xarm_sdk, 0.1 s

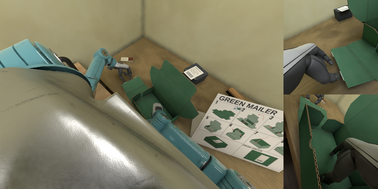R 305 158 17, 0 1 -100, 83 55 1, 42, tips 13 8 124, 14 86 125, 6 44 64. L 359 468 35, -13 -38 -91, -99 14 9, 17, tips 15 -24 124, 15 -69 125, 7 -43 74. Base. Head 45 60. Camera 82 47 657, 36 36 -86, 71 -71 0
right.set_servo_cartesian([304.8, 158.4, 16.9, 179.6, -0.4, 123.4])
right.set_gripper_position(373)
right.move_thumb(12.9, 7.8, 124.1)
right.move_index(14.4, 86.1, 125.4)
right.move_middle(6.2, 43.8, 64.5)
left.set_servo_cartesian([358.7, 467.6, 35.2, 174.6, -23.4, -95.7])
left.set_gripper_position(149)
left.move_thumb(14.7, -24.3, 124.2)
left.move_index(15.4, -68.9, 125.4)
left.move_middle(6.5, -43.4, 74.2)
base.move(0.0, 0.0, 0.0)
head.move(44.9, 59.7)

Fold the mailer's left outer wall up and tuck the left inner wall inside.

right.set_servo_cartesian([303.7, 153.3, 3.3, 180.3, 0.1, 123.1])
right.set_gripper_position(240)
right.move_thumb(15.6, 15.5, 124.3)
right.move_index(15.3, 78.9, 125.7)
right.move_middle(6.1, 43.8, 64.4)
left.set_servo_cartesian([359.3, 468.5, 15.4, 174.3, -29.6, -95.1])
left.set_gripper_position(146)
left.move_thumb(14.8, -24.5, 124.8)
left.move_index(15.2, -68.8, 125.4)
left.move_middle(6.4, -44.3, 74.1)
base.move(0.0, 0.2, 0.0)
